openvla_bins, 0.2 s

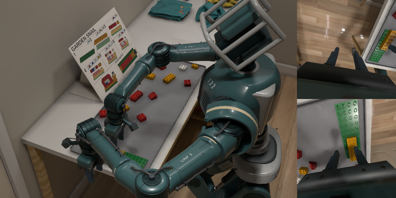R -121 171 1522, 1 75 66, -38 61 -70, 46. L -182 254 1312, 0 76 65, 42 -59 69, 46. Base. Camera 1188, -1 -76 -65

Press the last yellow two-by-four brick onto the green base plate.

144 96 148 128 109 112 107 128 128 128 128 128 128 106 128 128 128
